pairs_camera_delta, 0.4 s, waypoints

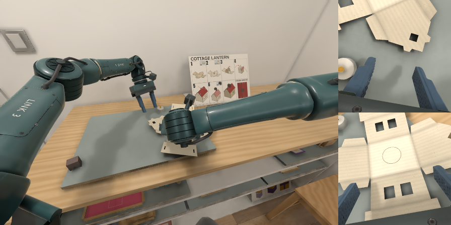R 46 66 456, 11 18 98, 99 8 -13, 110. L -96 -24 595, 28 92 26, -72 38 -58, 56. Base. Camera 393, 0 -83 -56

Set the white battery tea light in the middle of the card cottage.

R: position x=+0 y=+0 z=+0 rotation rx=+0.0 ry=-0.1 rz=-0.1 | L: position x=+16 y=-14 z=+24 rotation rx=-1.3 ry=-18.2 rz=-19.5 | base forward=+0 left=+0 turn_left=+0.0
